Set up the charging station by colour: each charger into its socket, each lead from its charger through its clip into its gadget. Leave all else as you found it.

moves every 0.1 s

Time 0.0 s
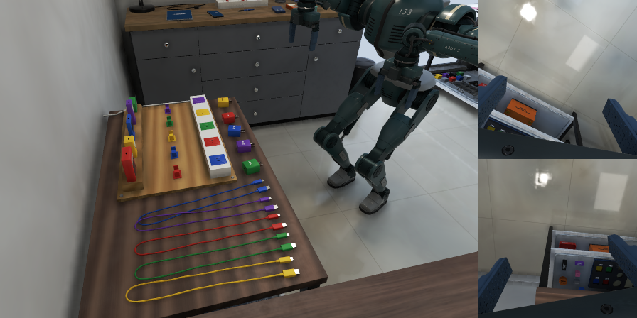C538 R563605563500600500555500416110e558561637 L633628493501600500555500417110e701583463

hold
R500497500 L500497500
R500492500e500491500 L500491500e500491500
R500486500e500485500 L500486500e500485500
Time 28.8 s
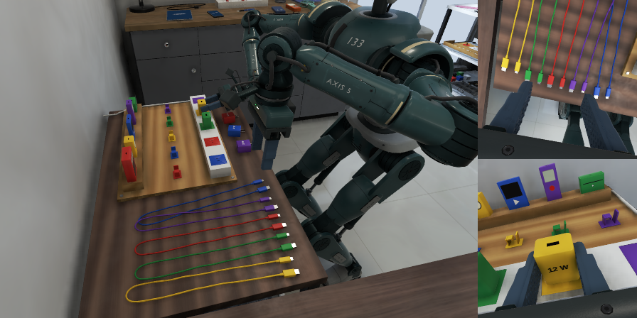C538 R466641503407526475474501597037e515588582 L513599375491600498474500597056e584567351

R500502500500500499519e499497500
R500501500
hold
hold
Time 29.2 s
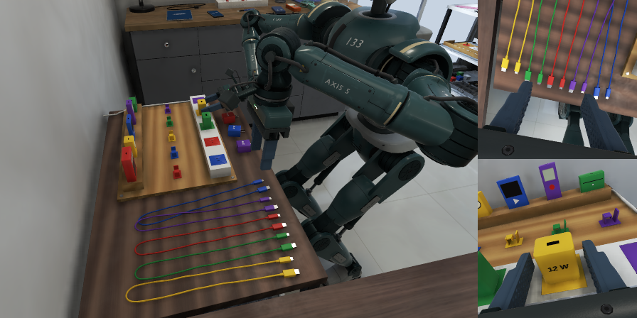C538 R466641503407527475474501597056e515588582 L513599375491600498474500597056e584567351

R500499501500500500497
R503494501500500497500
R505488501500501493500
R507484501501502487500
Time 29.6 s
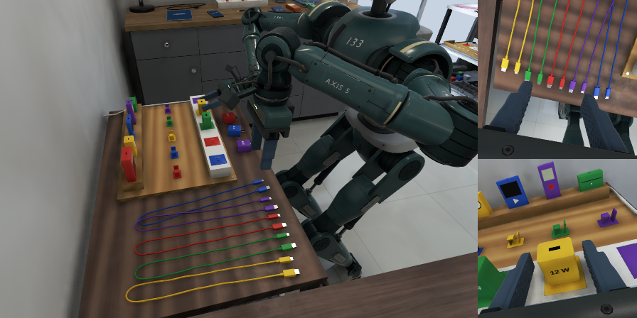C538 R467638504408531476475502597056e516586584 L513599375491600498474500597056e584567351

R509484500502503483500
R513484499502503481500
R515486497501503480500
R517488496501503479500
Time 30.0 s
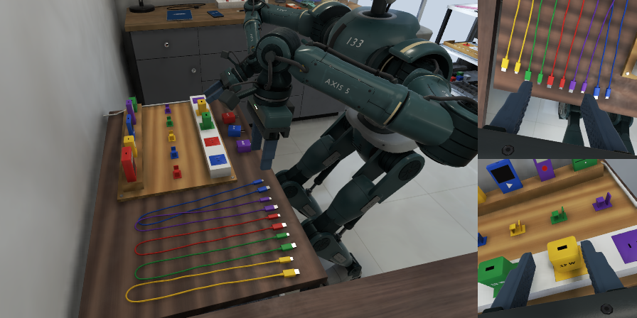C538 R472631503420557481481506598053e517577586 L513599375491600498474500597056e584567351

R518491495502503479500
R519494493502503480500e494479489
R519496492502503480500
R519498491502503479500
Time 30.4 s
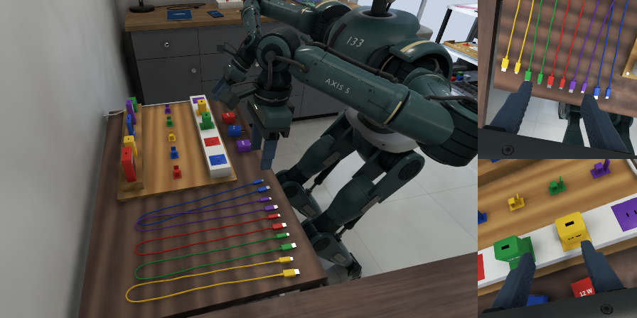C538 R480628501439578486486507599053e515568582 L513599375491600498474500597056e584567351

R519500490502503479500
R517502488502504480500
R516504486502504480500
R513507485502503479500
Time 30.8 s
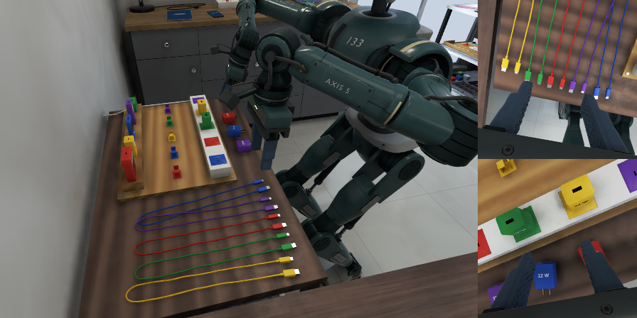C538 R487629496460591491493507600053e511565575 L513599375491600498474500597056e584567351

R511509484501503480500
R508511483501503480500
R507512484502503480500
R507513485502503480500
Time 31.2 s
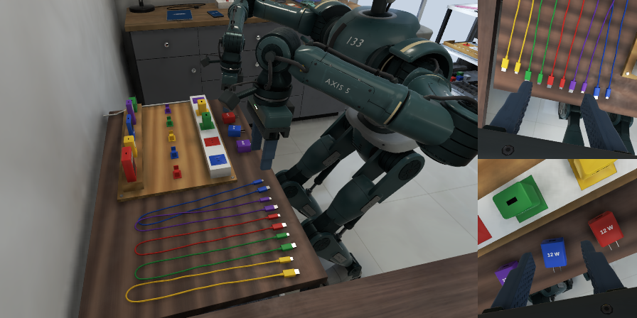C538 R490633489488599495499505600053e506566566 L513599375491600498474500597056e584567351

R507515487501503480500e490510479
R506517490501503480500e492511483
R506518493502503481500
R505516497501502485500
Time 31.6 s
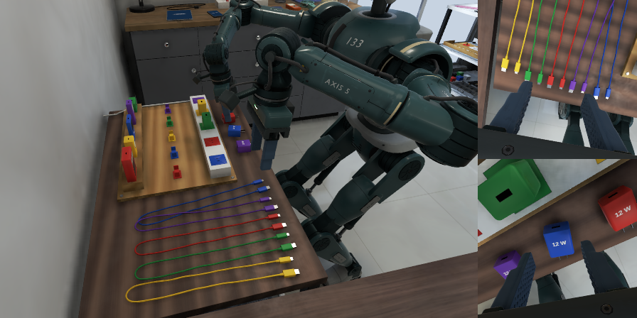C538 R494641485520598498505501600053e503571558 L513599375491600498474500597056e584567351

R504513499501501490500
R502507500
R501502500500501499500
R500500500
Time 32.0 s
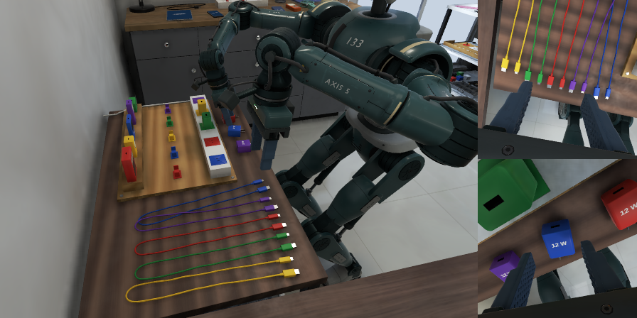C538 R494643485526597498506500600053e502574556 L513599375491600498474500597056e584567351

R500500500500500500500
R500503500500499500497
R503513501
R507525501
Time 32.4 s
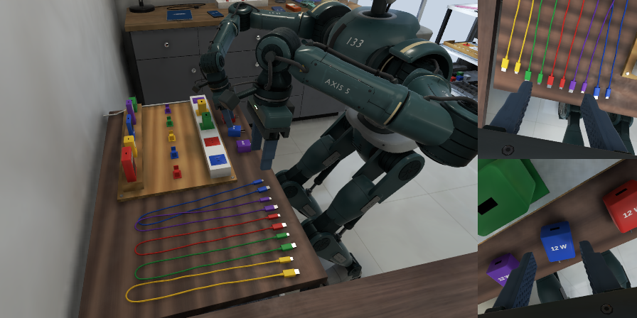C538 R495647485526597498505500600050e502575556 L513599375491600498474500597056e584567351

R508528501
R507523500
R504517499e499506497
R503512499e499501497
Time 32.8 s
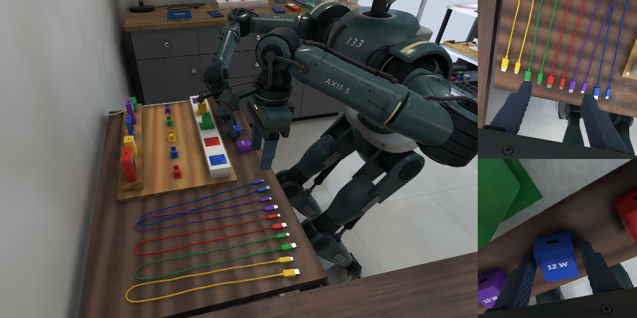C538 R498655485526597498505500600050e501580556 L513599375491600498474500597056e584567351

R502507500e499500497
Re500501499
hold
R499499500500500500460
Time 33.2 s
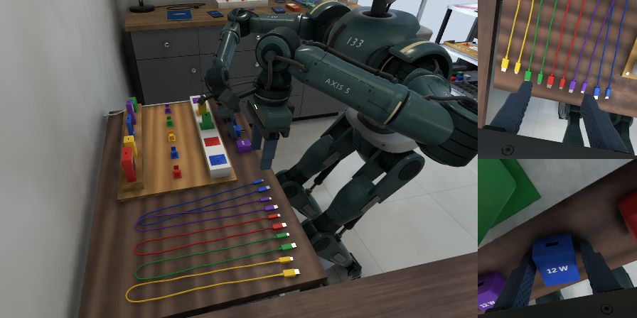C538 R498657485526597498505500600050e501580555 L513599375491600498474500597056e584567351

R499500500501500500460
R500500500500500500460
R500500500500500500490
R500500500500500500490
R500500500500500500490
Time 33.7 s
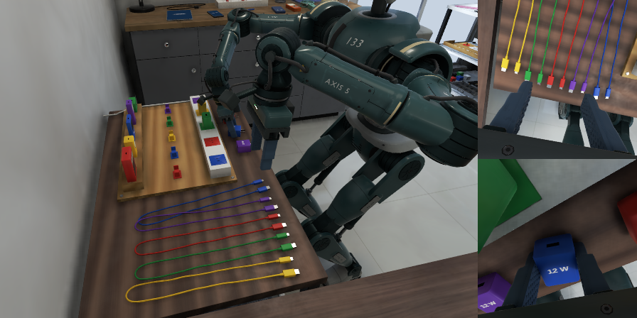C538 R498657485526597499505500600038e501580555 L513599375491600498474500597056e584567351

hold
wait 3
R501491498500499505500
R501481496499498510500
R501474493499498515500
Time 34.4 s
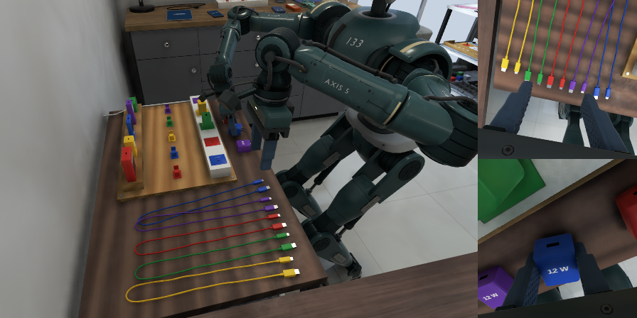C538 R498654484522598499504500600038e502577556 L513599375492600498474500597056e584567351

R501472490499497517500
R500472486498497518500
R499475482498497518500
R499479478498497518500
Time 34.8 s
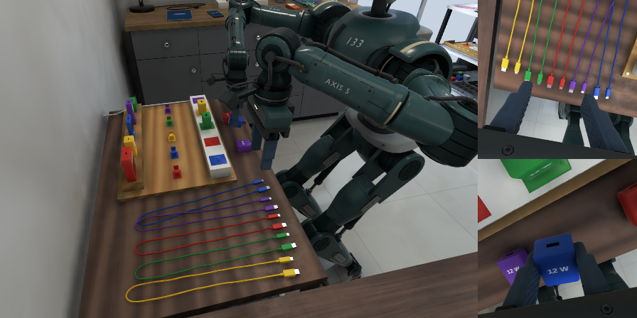C538 R498642479494600496499504600038e502569554 L513599375491600498474500597056e584567351

R498482476498497518500e498482478
R497485474499497518500e498482472
R496488472499497519500
R496490471498497519500
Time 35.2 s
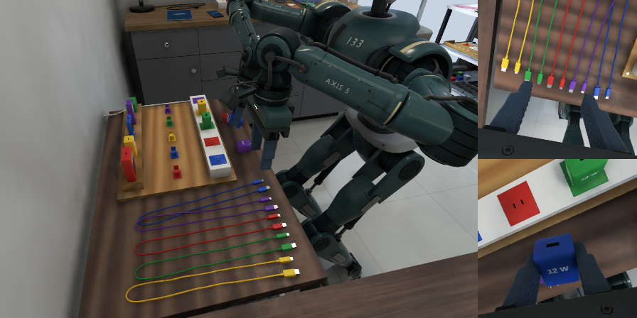C538 R497635468468594493493505600038e501562543 L513599375491600498474500597056e584567351

R496491471498497518500
R495491471498497518500
R495491471498497518500
R496492471498497518500
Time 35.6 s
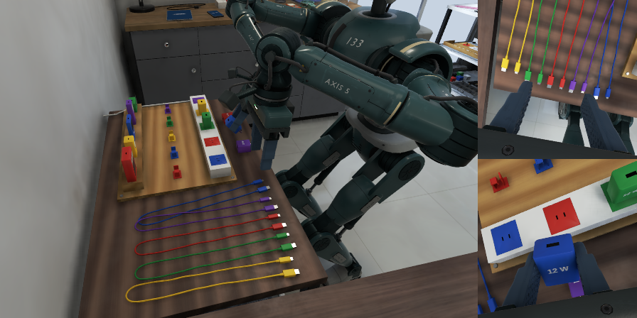C538 R496632456445582488487506599038e502559529 L513599375491600498474500597056e584567351

R495492471498497519500
R495493471498497519500
R494494471498497519500
R492497472499497518500
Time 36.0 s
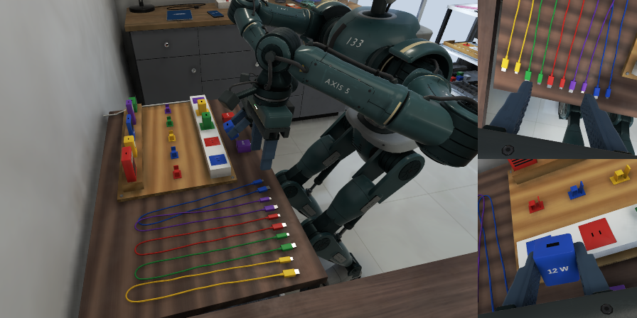C538 R493629443425564483482505598038e505559513 L513599375491600498474500597056e584567351

R488500473499497518500e511505466
R485506477498497518500e510509470
R483512483498497519500e506521476
R483514490498497519500e501531485
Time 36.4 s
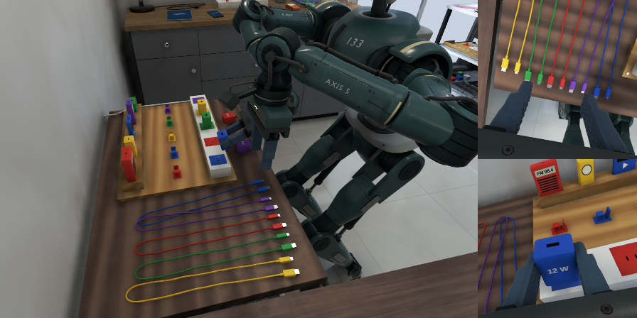C538 R488631433412541478477502597038e509564500 L513599375491600498474500597056e584567351

R487513496498497517500e499531492
R493508499499498511500e500520495
Re499508500
hold
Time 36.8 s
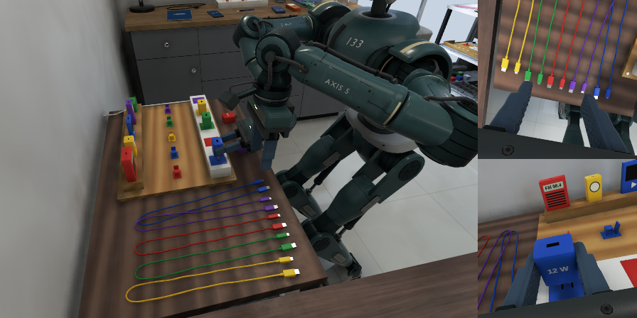C538 R484635432407525475474499596038e508573498 L513599375491600498474500597056e584567351

hold
hold
hold
R500504501500501500500
R499507502499501499500e498512502
